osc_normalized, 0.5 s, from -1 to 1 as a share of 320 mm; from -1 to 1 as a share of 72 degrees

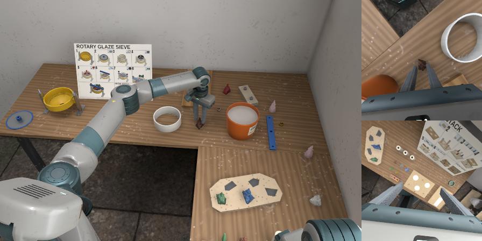R 484 -244 399, 0 0 -100, -8 -100 0, 128. L 690 581 53, 0 0 -100, -51 86 0, 32. Base. Camera 230 -306 1096, 26 64 -72, 91 -41 -3

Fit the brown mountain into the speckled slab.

[0.000, 0.000, 0.000, 0.000, 0.000, 0.000, -1.00, -0.001, -0.001, 0.001, -0.002, 0.002, 0.001, 0.87, 0.000, 0.000, 0.000]
